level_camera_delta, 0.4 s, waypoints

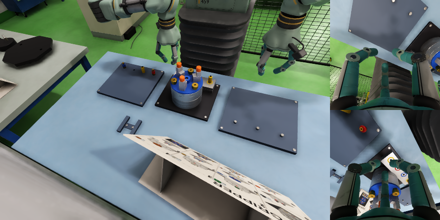R -23 472 639, 0 100 -1, 100 0 -8, 25, tips 0 -21 147, 18 11 146, -18 10 146. L 306 412 466, 0 100 0, -83 0 -56, 39, tips 0 28 147, 24 -14 147, -24 -14 147. Base. Camera 590, -8 79 60, 99 10 0

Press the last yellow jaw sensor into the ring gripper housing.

R350533567500500500500i500500500m500500500 L499500501500500500501i500500500m500500500 B500500500
